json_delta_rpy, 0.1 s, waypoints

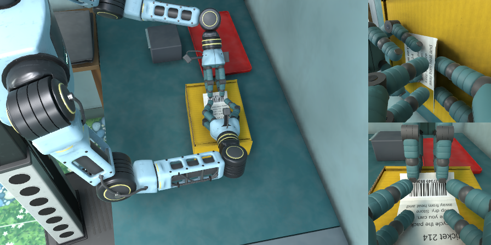R 499 -94 109, 22 94 -25, 97 -22 2, 32, tips 19 -24 131, 19 24 131, -19 23 131, -19 -25 131. L 509 -40 112, -16 -72 -67, 15 65 -74, 4, tips 18 12 133, 19 -8 131, -19 -8 131, -19 12 132. Base. Camera 187 -698 1022, 18 53 -83, 95 -33 -1

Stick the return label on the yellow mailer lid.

{"right": {"position": {"x": -1.4, "y": 0.1, "z": -6.4}, "rotation": {"roll": -0.5, "pitch": 1.3, "yaw": 0.0}, "thumb": {"thumb_x": 0.0, "thumb_y": -0.2, "thumb_z": 0.0}, "index": {"index_x": 0.0, "index_y": -0.1, "index_z": 0.4}, "middle": {"middle_x": 0.0, "middle_y": 2.2, "middle_z": 1.1}, "ring": {"ring_x": 0.0, "ring_y": 0.4, "ring_z": -0.3}}, "left": {"position": {"x": 3.7, "y": 12.9, "z": 4.0}, "rotation": {"roll": -0.3, "pitch": 0.2, "yaw": -0.2}, "grip": 0.44, "thumb": {"thumb_x": 0.0, "thumb_y": 25.6, "thumb_z": -4.2}, "index": {"index_x": 0.0, "index_y": -20.0, "index_z": 0.0}, "middle": {"middle_x": 0.0, "middle_y": -21.0, "middle_z": 0.0}, "ring": {"ring_x": 0.0, "ring_y": 29.4, "ring_z": -3.2}}, "base": {"forward": -0.1, "left": 0.0, "turn_left": 0.0}}
